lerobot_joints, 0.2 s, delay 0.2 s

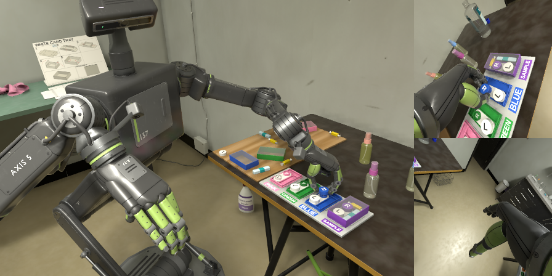R joints 46 75 -12 131 77 -98 43, 380 -328 249, 0 0 -100, 100 0 0, 96, tips 15 -12 123, 21 106 124, 4 106 125, -13 107 122, -28 104 102. L joints 62 37 -68 103 32 -94 81, 540 189 44, -1 1 -100, -90 -43 1, 21, tips 15 -31 123, 24 -68 125, 6 -67 124, -10 -42 56, -22 -41 51. Torso joints 300. Base. Camera 709 -628 620, -51 74 -44, 84 53 -8
{"right_j1.pos": 46.5, "right_j2.pos": 74.9, "right_j3.pos": -11.7, "right_j4.pos": 130.6, "right_j5.pos": 77.5, "right_j6.pos": -98.2, "right_j7.pos": 42.5, "right_grip.pos": 100, "right_thumb_x.pos": 14.9, "right_thumb_y.pos": -12.0, "right_thumb_z.pos": 123.1, "right_index_x.pos": 21.1, "right_index_y.pos": 105.6, "right_index_z.pos": 124.2, "right_middle_x.pos": 3.9, "right_middle_y.pos": 106.3, "right_middle_z.pos": 125.3, "right_ring_x.pos": -12.6, "right_ring_y.pos": 106.7, "right_ring_z.pos": 121.6, "right_little_x.pos": -28.2, "right_little_y.pos": 104.3, "right_little_z.pos": 102.2, "left_j1.pos": 61.5, "left_j2.pos": 37.4, "left_j3.pos": -67.7, "left_j4.pos": 102.5, "left_j5.pos": 32.2, "left_j6.pos": -94.1, "left_j7.pos": 80.5, "left_grip.pos": 22, "left_thumb_x.pos": 15.3, "left_thumb_y.pos": -30.8, "left_thumb_z.pos": 123.1, "left_index_x.pos": 24.0, "left_index_y.pos": -67.7, "left_index_z.pos": 125.0, "left_middle_x.pos": 5.6, "left_middle_y.pos": -66.7, "left_middle_z.pos": 124.1, "left_ring_x.pos": -9.8, "left_ring_y.pos": -41.9, "left_ring_z.pos": 56.2, "left_little_x.pos": -21.9, "left_little_y.pos": -41.2, "left_little_z.pos": 51.1, "t1.pos": 300.4, "forward.pos": 0.0, "left.pos": 0.0, "turn_left.pos": 0.0}

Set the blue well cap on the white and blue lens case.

{"right_j1.pos": 46.5, "right_j2.pos": 74.9, "right_j3.pos": -11.8, "right_j4.pos": 130.6, "right_j5.pos": 77.4, "right_j6.pos": -98.2, "right_j7.pos": 42.5, "right_grip.pos": 100, "right_thumb_x.pos": 14.9, "right_thumb_y.pos": -12.0, "right_thumb_z.pos": 123.1, "right_index_x.pos": 21.1, "right_index_y.pos": 105.6, "right_index_z.pos": 124.2, "right_middle_x.pos": 3.9, "right_middle_y.pos": 106.3, "right_middle_z.pos": 125.3, "right_ring_x.pos": -12.6, "right_ring_y.pos": 106.7, "right_ring_z.pos": 121.6, "right_little_x.pos": -28.2, "right_little_y.pos": 104.3, "right_little_z.pos": 102.2, "left_j1.pos": 61.3, "left_j2.pos": 37.7, "left_j3.pos": -67.7, "left_j4.pos": 102.9, "left_j5.pos": 32.2, "left_j6.pos": -94.0, "left_j7.pos": 80.5, "left_grip.pos": 7, "left_thumb_x.pos": 15.6, "left_thumb_y.pos": -39.1, "left_thumb_z.pos": 120.9, "left_index_x.pos": 23.3, "left_index_y.pos": -63.0, "left_index_z.pos": 124.0, "left_middle_x.pos": 5.6, "left_middle_y.pos": -62.4, "left_middle_z.pos": 122.6, "left_ring_x.pos": -9.9, "left_ring_y.pos": -42.1, "left_ring_z.pos": 55.8, "left_little_x.pos": -21.2, "left_little_y.pos": -40.5, "left_little_z.pos": 51.9, "t1.pos": 300.4, "forward.pos": 0.0, "left.pos": 0.0, "turn_left.pos": 0.0}
